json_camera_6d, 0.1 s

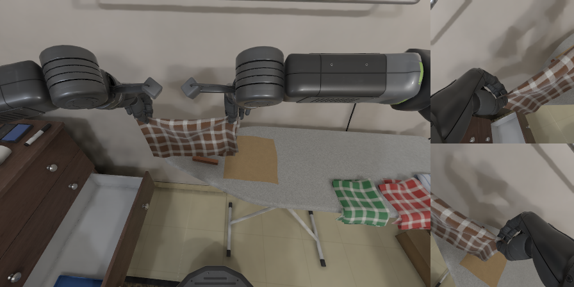R 42 -62 496, -1 59 81, -6 -81 59, 0, tips 16 46 122, 21 61 124, 4 60 125, -13 57 122, -28 59 110. L -181 -60 495, 0 59 81, -5 80 -59, 0, tips 16 -49 122, 21 -63 125, 4 -64 124, -12 -60 122, -27 -63 109. Base. Head 0 49. Camera 1485, 0 -66 -75
{"right": {"position": [0.042, -0.062, 0.496], "rotation": [-0.998, 0.043, -0.037, -0.056, -0.809, 0.585], "gripper": 0.000, "thumb": [0.016, 0.046, 0.122], "index": [0.021, 0.061, 0.124], "middle": [0.004, 0.060, 0.125], "ring": [-0.013, 0.057, 0.122], "little": [-0.028, 0.059, 0.110]}, "left": {"position": [-0.181, -0.060, 0.495], "rotation": [0.999, 0.038, -0.030, -0.048, 0.805, -0.591], "gripper": 0.000, "thumb": [0.016, -0.049, 0.122], "index": [0.021, -0.063, 0.125], "middle": [0.004, -0.064, 0.124], "ring": [-0.012, -0.060, 0.122], "little": [-0.027, -0.063, 0.109]}, "base": [0.000, 0.000, 0.000], "head": [0.000, 0.851]}

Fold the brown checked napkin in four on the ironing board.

{"right": {"position": [0.040, -0.062, 0.496], "rotation": [-0.998, 0.044, -0.036, -0.057, -0.809, 0.585], "gripper": 0.000, "thumb": [0.015, 0.047, 0.121], "index": [0.021, 0.061, 0.124], "middle": [0.004, 0.059, 0.124], "ring": [-0.013, 0.056, 0.122], "little": [-0.028, 0.059, 0.110]}, "left": {"position": [-0.183, -0.060, 0.494], "rotation": [0.999, 0.036, -0.030, -0.047, 0.805, -0.591], "gripper": 0.000, "thumb": [0.016, -0.050, 0.122], "index": [0.021, -0.063, 0.125], "middle": [0.004, -0.065, 0.125], "ring": [-0.013, -0.061, 0.122], "little": [-0.028, -0.063, 0.109]}, "base": [-0.025, -0.053, -0.021], "head": [0.000, 0.849]}
